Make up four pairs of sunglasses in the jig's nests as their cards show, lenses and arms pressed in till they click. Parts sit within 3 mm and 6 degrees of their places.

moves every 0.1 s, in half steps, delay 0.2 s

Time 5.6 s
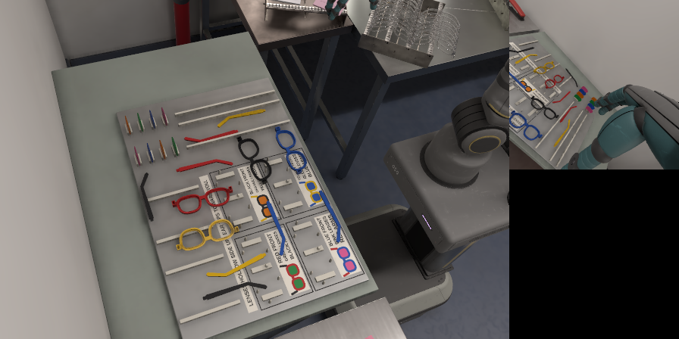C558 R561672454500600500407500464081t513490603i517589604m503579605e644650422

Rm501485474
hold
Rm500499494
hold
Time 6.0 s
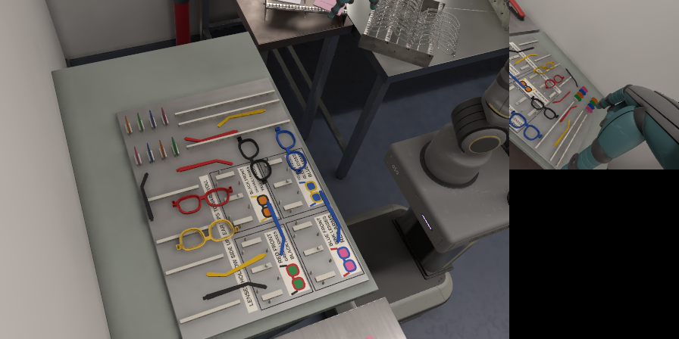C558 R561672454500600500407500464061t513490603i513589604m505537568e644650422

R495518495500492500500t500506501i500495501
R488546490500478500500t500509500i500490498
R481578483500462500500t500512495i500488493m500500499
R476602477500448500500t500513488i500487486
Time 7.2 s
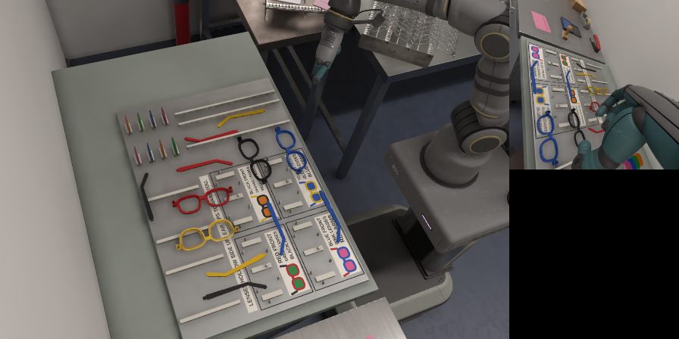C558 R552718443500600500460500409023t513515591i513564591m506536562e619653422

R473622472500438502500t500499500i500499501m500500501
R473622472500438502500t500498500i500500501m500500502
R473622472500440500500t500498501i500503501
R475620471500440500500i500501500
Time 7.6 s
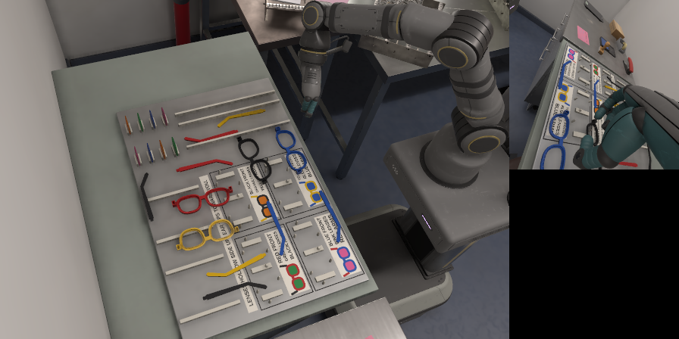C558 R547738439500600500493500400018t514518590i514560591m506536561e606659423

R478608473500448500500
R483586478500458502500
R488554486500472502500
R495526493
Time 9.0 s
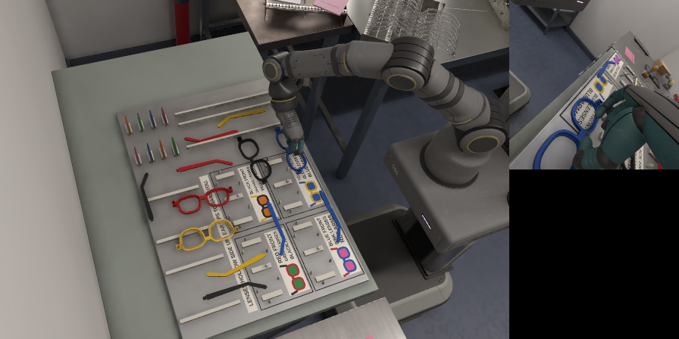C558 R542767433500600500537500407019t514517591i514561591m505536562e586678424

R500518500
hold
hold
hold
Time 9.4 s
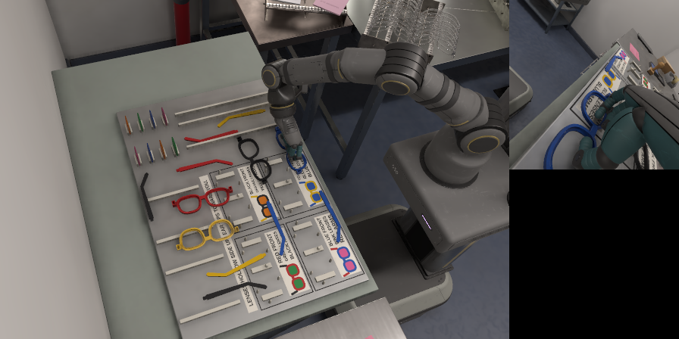C558 R542773433500600500537500407019t514517591i514561591m505536562e584681423

Rt500505500i500496501
hold
Ri500495501
Rt501502500i501495500
R498502502t501502500i501495500
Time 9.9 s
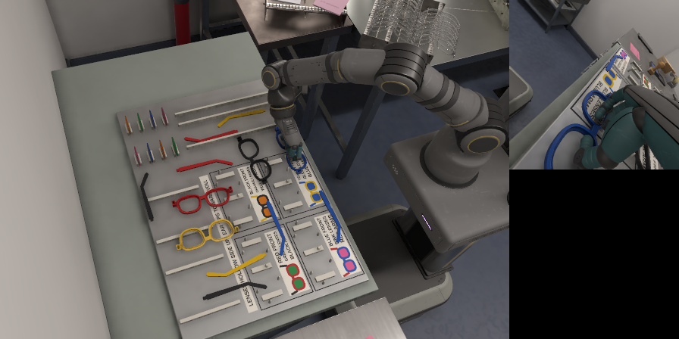C558 R542773432500600500537500407014t514521591i514559592m505536562e584681423

Ri501495500
Rt500502500i500497500
Rt499500499i500498499
Rt500502498i501496498m500500498
Rt500505497i501494497m500500497
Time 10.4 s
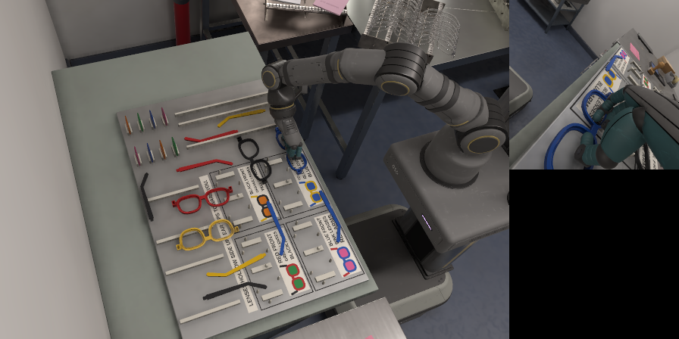C558 R542773432500600500537500407011t515523591i515555592m505536562e584681423

R500494500
R500482498t501506498i501493498m500500497
R502470486
R505462467t500506498m500500497
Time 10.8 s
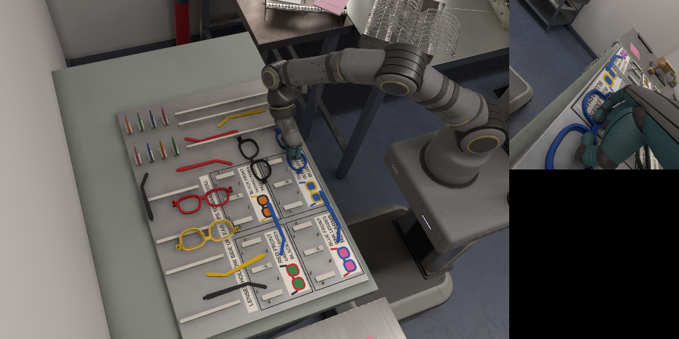C558 R542773433500600501537500407011t514522590i515555592m505536559e585680423

R509464440
R513474413
R516486394i501493497m500500498
R519494386
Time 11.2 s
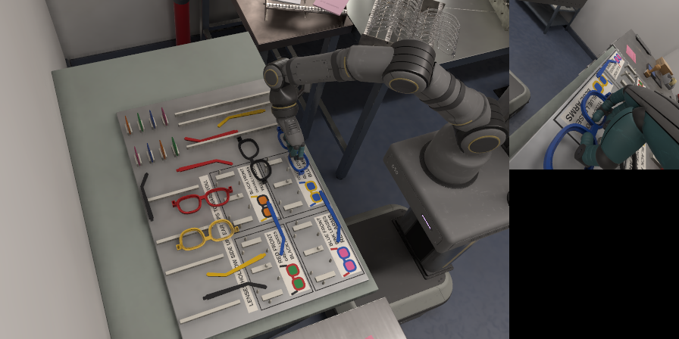C558 R543767425500600501537501407011t514522591i515555592m505536556e589674419

R519498384
R517498384m500501498e521482454
R517500384e519486455
R517500386498502500500e520490458
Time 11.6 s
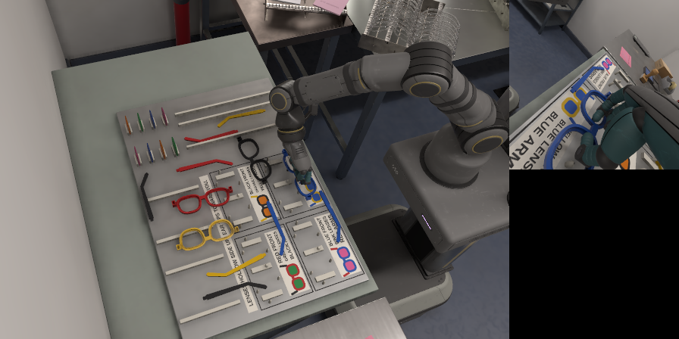C558 R546765407500600501537501407011t514522591i515555592m505537555e592670413

R519500386
R519498386
R517500390
R515500401
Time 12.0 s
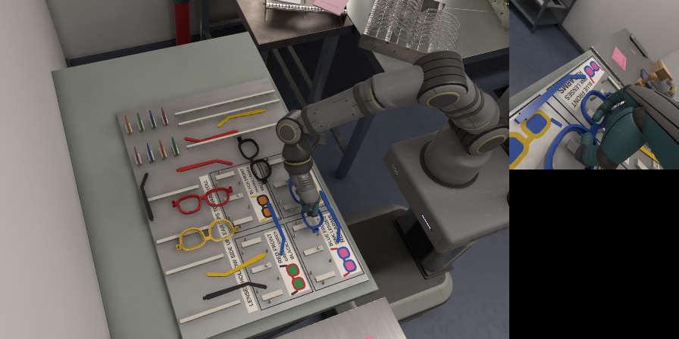C558 R550766383500600500536500407011t514522591i515555592m505537553e597668404

R512500419
R509498438
R506498459
R503500479
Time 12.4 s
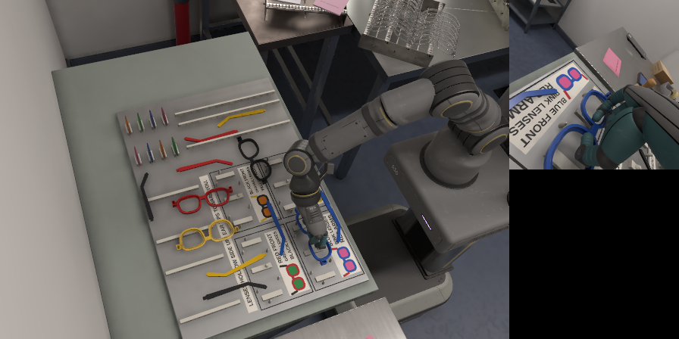C558 R552766367500600500536500407011t514522591i515555592m505537553e598668400

hold
hold
hold
hold
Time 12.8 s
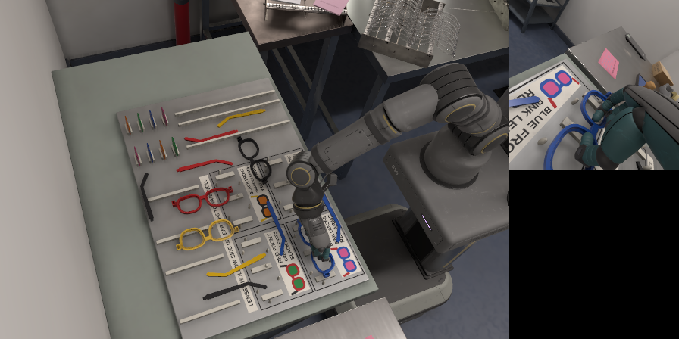C558 R553766362500600500536500407011t514522591i515555592m505537553e599668398

hold
R498498502
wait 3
R498512502505502491500
R498522500508504485500
R496526501506504487500
R498522500
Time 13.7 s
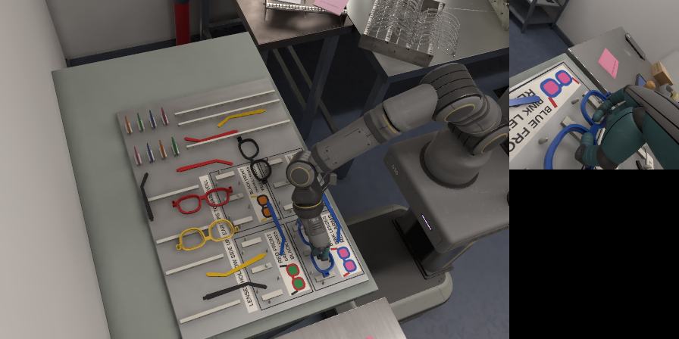C558 R553766362501600501536500407011t514522591i515555592m505537553e598669398

R500516502
R500510500
hold
hold
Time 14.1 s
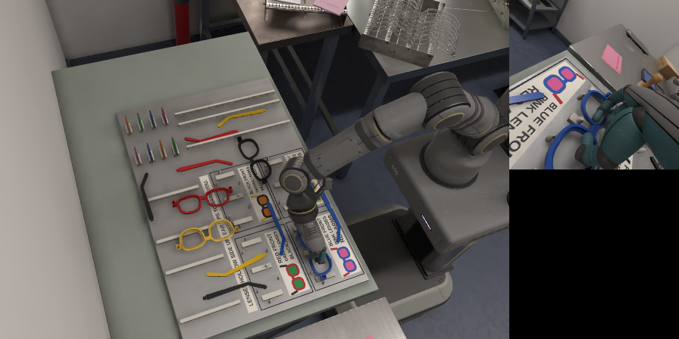C558 R553771362507600503534501406011t514522591i515555592m505537553e595672396

hold
Rt501505498i501495498
Rt500502499i500498499
Rt500499500i500501500
Rt500498500
Rt500497500i500502500
Rt499496500i499505500m500499503
Rt499498500m500500505
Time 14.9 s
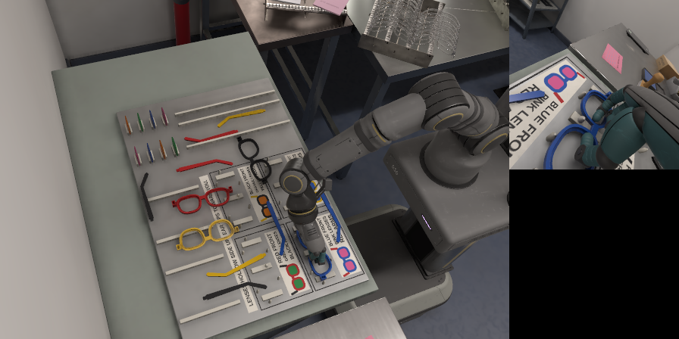C558 R553771362507600503534501406013t514521591i515556592m505537553e595673396

Rt500499500m500500505
Rm500500505
R498490502m500500504
R498478502m500500503
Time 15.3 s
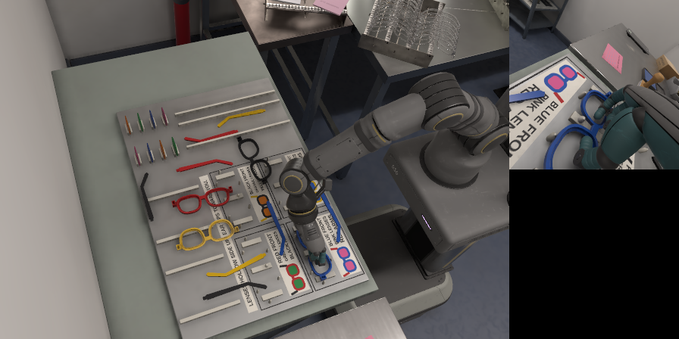C558 R553771362507600503534501406018t514518591i514560592m505537557e595673396

R500464500m500500502
R500452500
R500442500
R498438502e527476502
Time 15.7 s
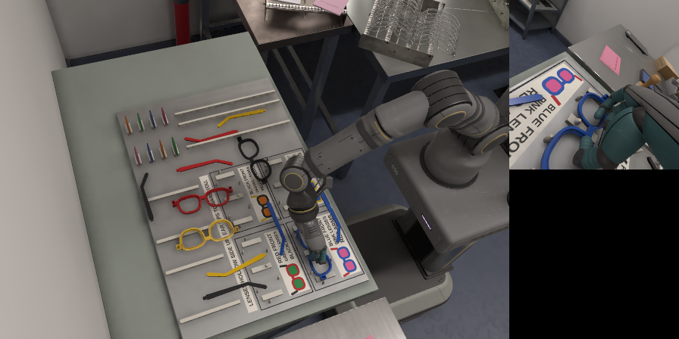C558 R552768362507600503534501406018t514518591i514560592m505537562e596671397

R500454500
R500478500
hold
hold
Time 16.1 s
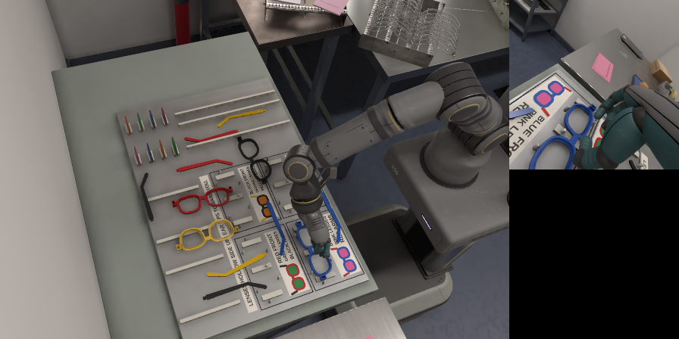C558 R552758362507600503534501406018t514518591i514560592m505537562e600667397

hold
B504500500
B517500500
B532499499
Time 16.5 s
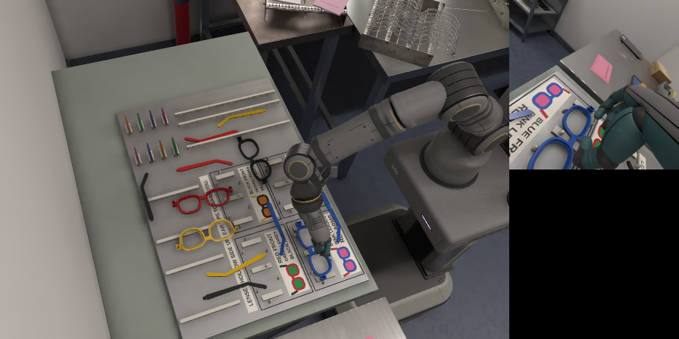C558 R553757362507600503534501406018t514518591i514560592m505537562e601667397

B542498498
B540498498
R500498502 B529499499
R505496503500500500500 B513500500
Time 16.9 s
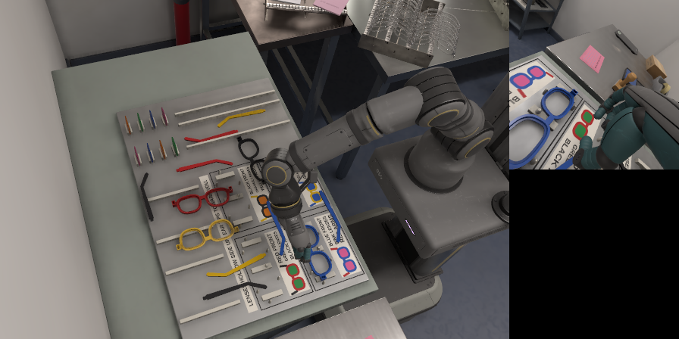C558 R539757358507600503534501406018t514518591i514560592m505537562e590667394

hold
hold
hold
hold
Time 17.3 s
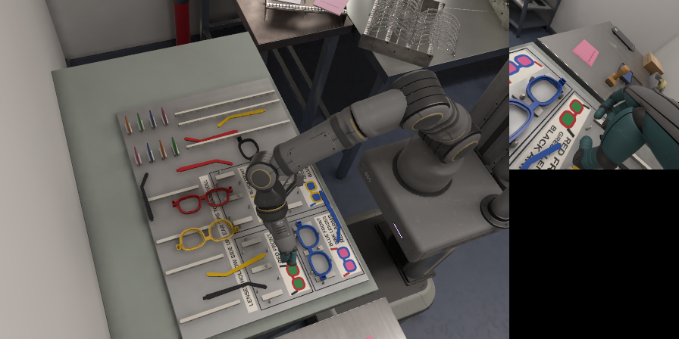C558 R534757356507600503534501406018t514518591i514560592m505537562e582667391

hold
hold
R475496482497512507500t500504500i500496500
R450496463494526515500t501505500i501494500
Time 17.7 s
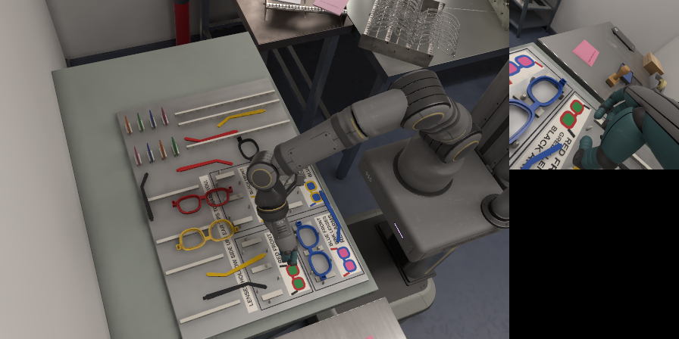C558 R534757356507600503534501406018t514518591i514560592m505537562e583667391

R422496443491542522500
R409496435490550524500
R403494432488556524500t500502500
R403490436488558524500
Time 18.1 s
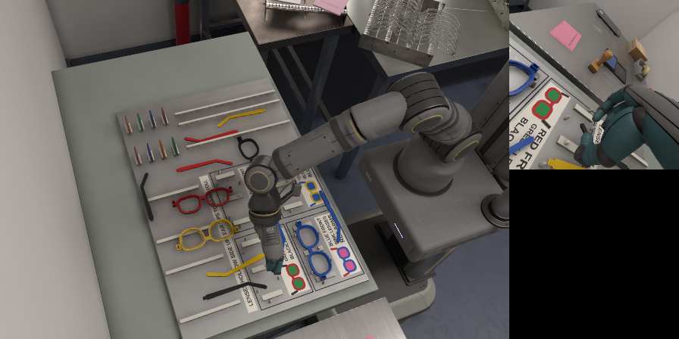C558 R524757349498600499516500401011t515523591i515555592m505537562e582667391

R406486444485560523500t499500499i500497499
R410484451485560519500t500500499i500499500
R414482457482560517500t500502499i500497499
R418480464482560515500t500501500i500501500e496518476
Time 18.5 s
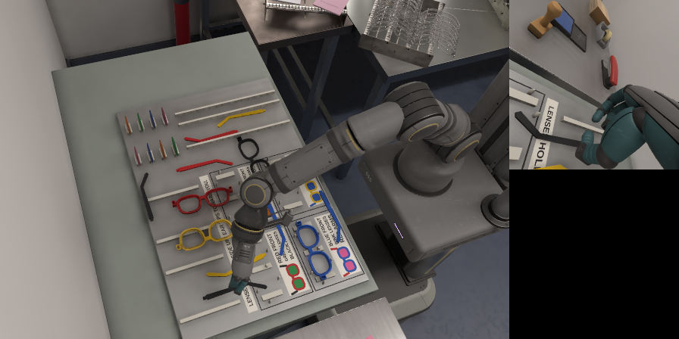C558 R507755337483598495481492402008t514524591i515553592m505537562e580670388

R425480471482560513500
R430480478481560511500
R437480483481560509500
R444482488481560507500
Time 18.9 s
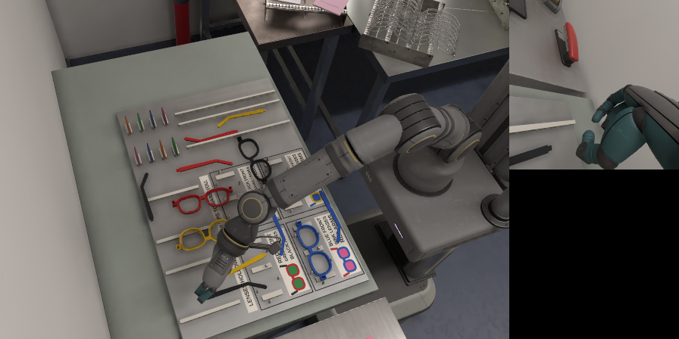C558 R492752331473596493448479417008t515525590i515554592m505537562e579674384

R455486495483554505500
R464492500484548502500e505520469
R468496505486544500500e526532435
R471498507484546500500e551558397
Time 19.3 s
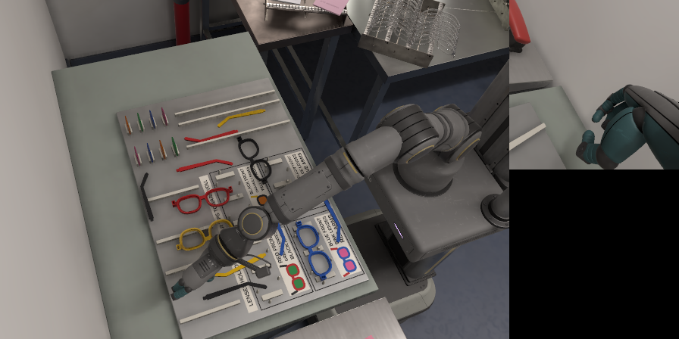C558 R482749329467594493424469444008t515525590i515554592m505537562e579677380

R475494508482550501500
R481490509482556501500
R488492512482560499500
R496500515481560497500
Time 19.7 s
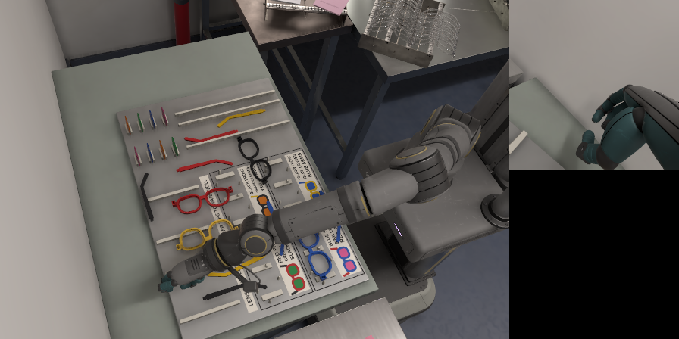C558 R476749331466594493409465477008t515525590i515554592m505537562e588691360

R505506517481560495500
R513514520481562493500
R520518523483562493500
R528524524484562490500
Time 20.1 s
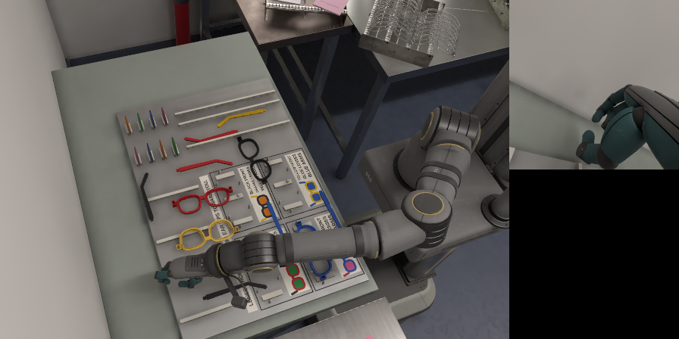C558 R477750334467594495407468515008t515525590i515554592m505537562e594709352

R536526525486562488500
R548528521488562486500
R556528520489562483500
R565530516491560481500
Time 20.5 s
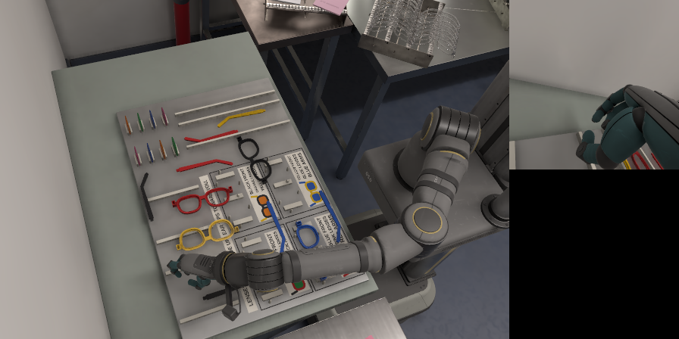C558 R482754337471596498416476548008t515525590i515554592m505537562e594715352

R573530515493560479500e492510503
R582530510496558476500
R588526507498556476500
R582522506498550476500
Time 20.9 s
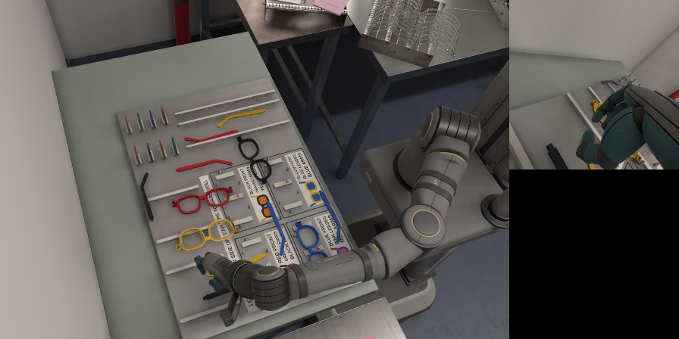C558 R495760340482598502438487578008t515525590i515554592m505537562e594717352

R569516503499540480500
R543510502500524486500
R520504501
R504500501
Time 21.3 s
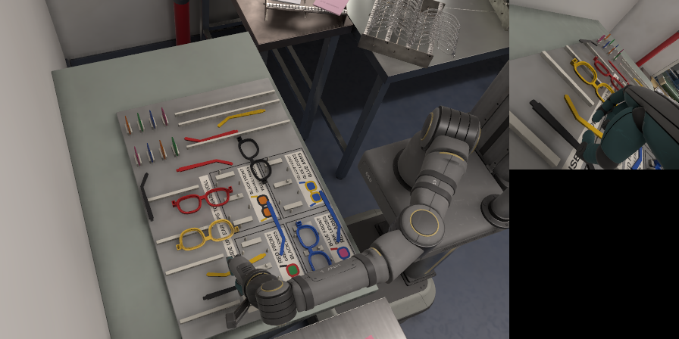C558 R510764340496600505462494592008t515525590i515554592m505537562e593717352

hold
hold
R498520500500500498500
R498540500
R500546500
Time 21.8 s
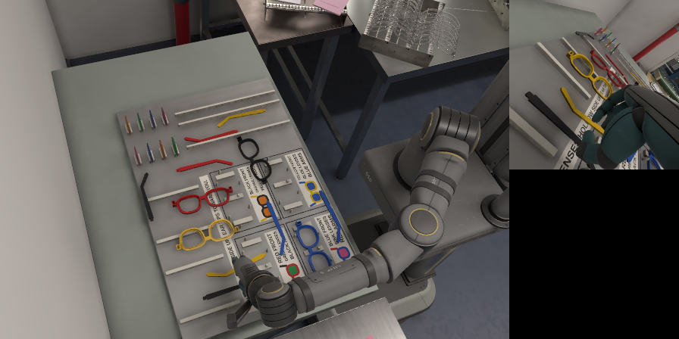C558 R511764340498600505464495593008t515525590i515554592m505537562e593717352

R500538502
R498526502
R498518502
hold
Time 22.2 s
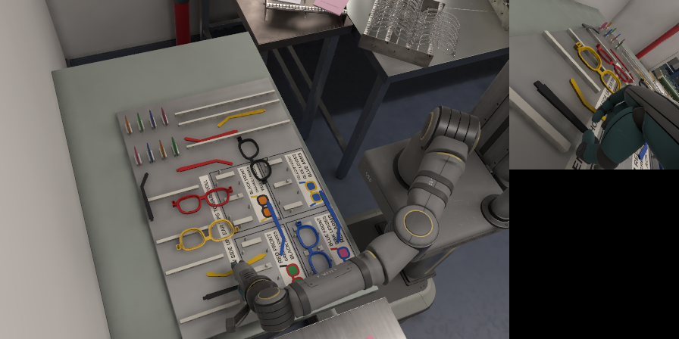C558 R511772340499600505464495593008t515525590i515554592m505537562e592720353

hold
hold
Rt500504500i500495500
hold
Ri501495500
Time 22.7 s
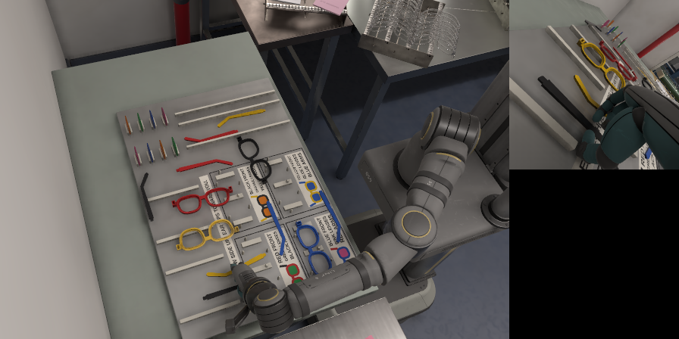C558 R511773340498600505464495593008t515525590i515554592m505537562e592721353

Ri501495500
R500502500i501495500
Rt500502500i500495500
Rt500503501i500495500
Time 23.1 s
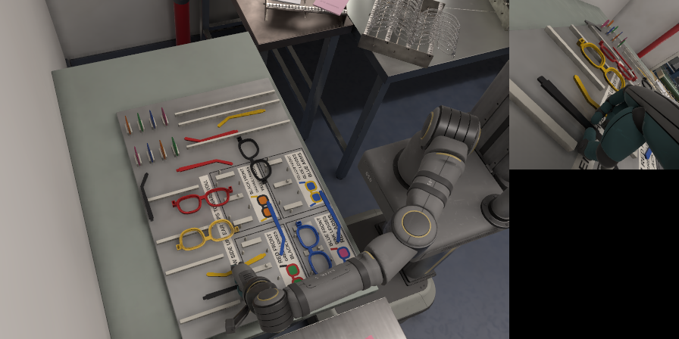C558 R511773340498600505465495593002t515529590i515549592m505537562e592721353

Rt500499500i500499500
Rt500502498i500498498m500500499
Ri501497498m500500497
Rt501504498i501496498
R500500500m500500497
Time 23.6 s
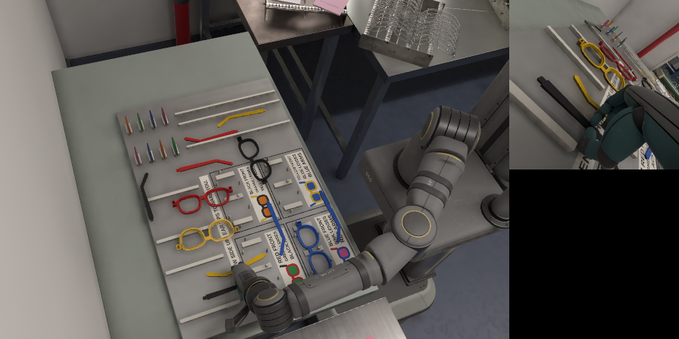C558 R511773340498600505465495593000t515530590i516547591m506537561e592721353

Rm500500497
R500498500i500495498
Rt501505499i501494498m500500497
hold
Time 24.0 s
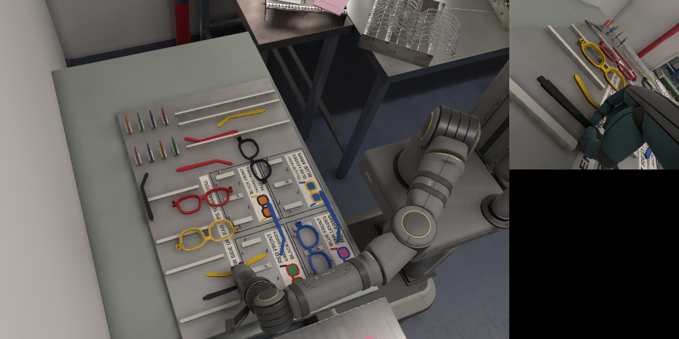C558 R511773340498600505464495593000t515530590i516546591m506537557e592721353

R498492502t500506498i501494497m500500498
R498482502
R498468502t500506497m500501498
R500458502
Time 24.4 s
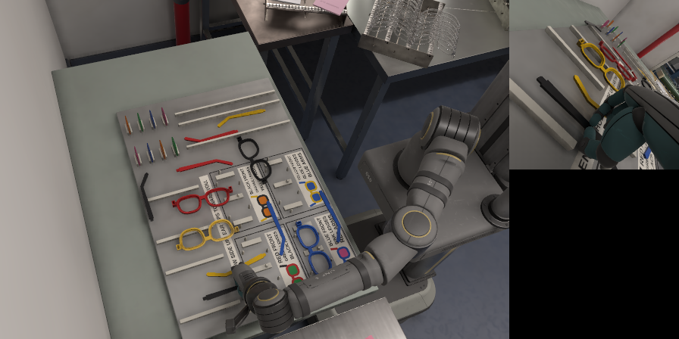C558 R511772340499600505464495593000t515530591i516546592m506537555e592720353

R500462502
R500478502
hold
hold
